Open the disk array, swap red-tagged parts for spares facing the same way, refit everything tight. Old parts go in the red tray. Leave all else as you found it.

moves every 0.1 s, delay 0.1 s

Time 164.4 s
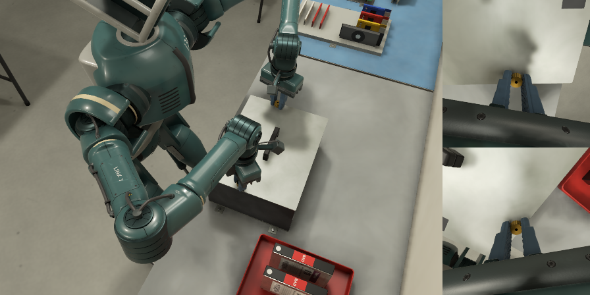C555 R509720377500600500533500405017e465657317 L537720446500600500426500567017e543654520

R500500500500558500500e500494502 L500500500500559500500
R500500500500558501500 L500500500500558500500
R500500500500558501500 L500500500500558500500
R500500500500559501500e500494502 L500500500500558500500
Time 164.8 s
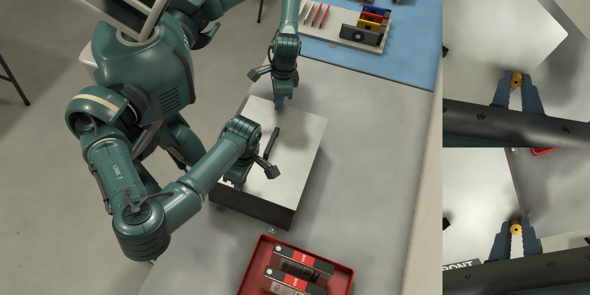C555 R509720377500600500448500415017e465655317 L537720446500600500504500600017e543656520

R500500500499559500500 L500500500500558500500
R500500500499558500500 L500500500500559500500e500501500
R500500500500559501500e500492503 L500500500500559500500
R500501500500559501500 L500500500500559500500
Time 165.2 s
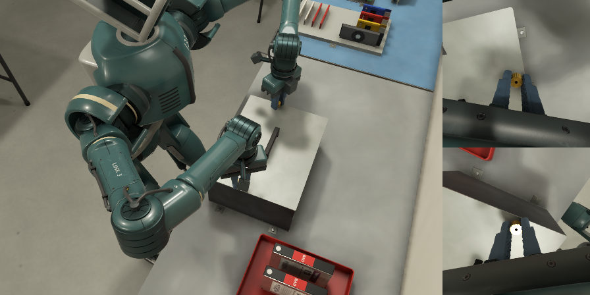C555 R509720377500600500401500487017e465652318 L537720446500600500580500560017e544658520

R500501500499559501500 L500500500500559500500
R500501500499559501500e501492503 L500500500500559499500
R500501500500559501500 L500500500500559499500
R500501500500559501500 L500500500500559500500
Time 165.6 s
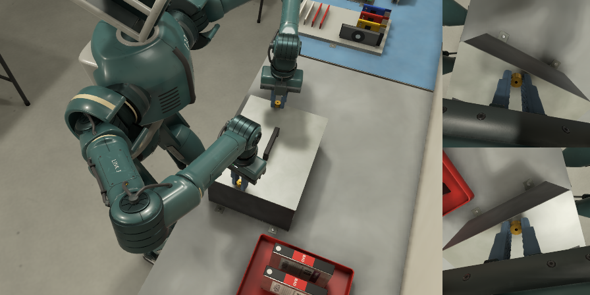C555 R509720377500600500427500569017e464649319 L537720446500600500597500475017e544660520

R500501500499559501500e500491504 L500500500500559500500e501502500
R500501500499559501500 L500500500500559500500
R500501500500559501500 L500500500500559500500
R500501500500559500500e500491504 L500500500500559500500
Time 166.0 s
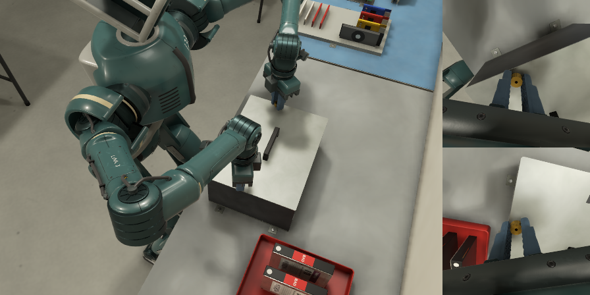C555 R509720377500600500508500600017e464646320 L537720446500600500542500409017e544662521

R500501500499558500500 L500500500500558499500
R500501499499558501500 L500500500500558499500e500501499
R500501499500558501500 L500500500500558500500
R500501499499559501500e500488506 L500500499501559500500
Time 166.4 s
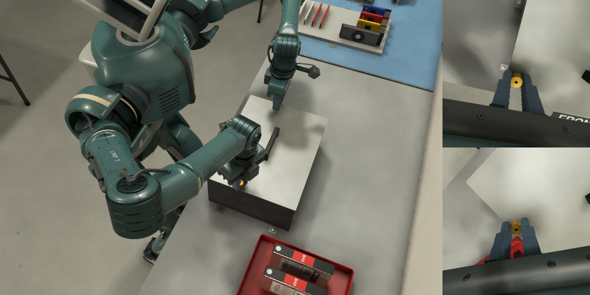C555 R509720377500600500582500557017e464642322 L537720446500600500456500410017e545663521

R500501499499555501500 L500500499501555500500
R500501499499535501500 L500500499500535500500
hold
hold
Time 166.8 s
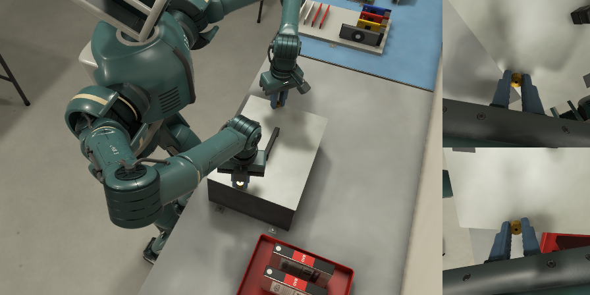C555 R509720377500600500599500487017e464638324 L537720446500600500407500463016e545665520

R500501499500500500500 L500500499500500500500
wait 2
R500501499500499500510 L500500499500500500510
R500501499500499500507 L500500499500500500507
hold
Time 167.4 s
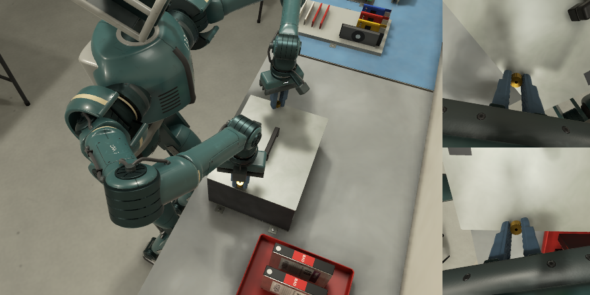C555 R509720377500600500599500485017e464638324 L537720446500600500406500465020e545665520

hold
R500499501500496500510 L500500501500496500510
R500499501500475500500 L500500501500475500500
R500500500500453500500 L500500500500453500500e499494500
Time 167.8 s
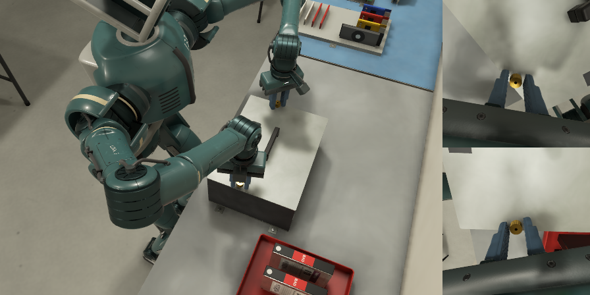C555 R509720377500600500599500488024e464638324 L537720445500600500407500463024e545665520

R500500499500444500500e500508495 L500500500500444500500
R500500500501442500500 L500500500500441500500
R500500501501442499500 L500500500500441500500
R500501500501441499500e500508497 L500500500500441500500
